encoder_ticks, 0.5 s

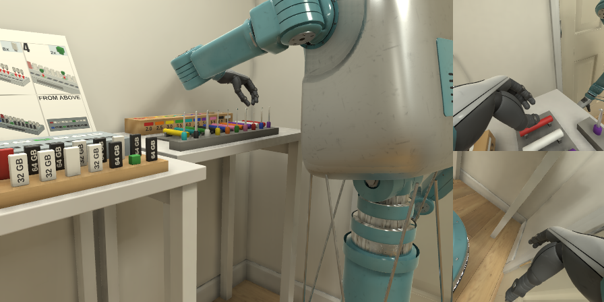R joints -31 9 0 78 -26 4 35, 151 -290 422, 1 0 -100, 100 1 1, 96, tips 15 -12 123, 21 106 124, 4 106 125. L joints 80 19 -60 70 111 -77 -28, 516 -4 897, -47 -25 -85, -20 96 -17, 20, tips 15 -29 124, 24 -64 125, 6 -65 125. Torso joints 199. Base. Camera -417 802 962, 78 -59 -19, -60 -80 2
1693,2156,2051,2935,1757,2096,2441,96,15,-12,123,21,106,124,4,106,125,2962,2261,1363,2841,3315,1168,1727,20,15,-29,124,24,-64,125,6,-65,125,199,0,0,2048

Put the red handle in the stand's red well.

1693,2156,2051,2935,1757,2097,2441,96,15,-12,123,21,106,124,4,106,125,2930,2222,1357,2760,3290,1185,1659,21,15,-29,124,24,-64,125,6,-65,125,199,0,0,2048
